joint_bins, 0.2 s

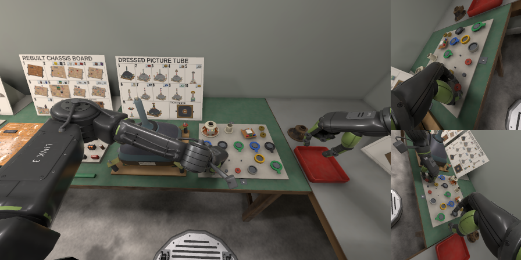R joints 47 100 -35 125 113 -60 -19, 349 -328 196, 1 0 -100, 71 71 1, 19, tips 15 23 125, 15 71 126, 7 43 74, -10 41 66, -22 39 60. L joints 85 16 -106 118 40 -64 76, 372 -70 15, 1 1 -100, -77 64 0, 8, tips 15 -29 124, 16 -61 125, 7 -44 73, -10 -40 65, -21 -40 59. Torso joints 304. Base. Head 2 47. Camera 100 0 524, 68 2 -73, 3 -100 0

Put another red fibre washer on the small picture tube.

128 128 128 128 128 128 128 50 128 128 128 128 128 128 128 128 128 128 128 128 128 128 128 128 128 128 128 128 128 128 0 129 126 127 129 131 127 128 128 128 128 128 128 128 128 127 128 128 128 128 128 128
